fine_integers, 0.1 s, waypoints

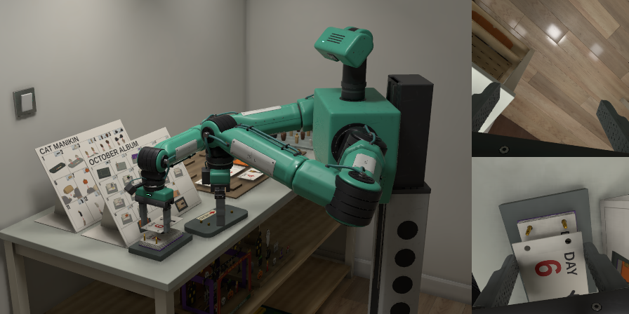R 655 120 84, 1 0 -100, 85 -52 0, 73. L 457 407 252, 0 0 -100, 0 100 0, 110. Base. Camera 453 1839 876, -2 -95 -32, -100 2 0
65512,11973,8366,27392,15379,131,7321,45735,40686,25154,1,-31397,29,11000,0,0,0

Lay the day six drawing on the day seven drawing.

66132,12759,7766,27380,15309,117,7025,45746,40632,25172,2,-31407,15,11000,27,34,-1
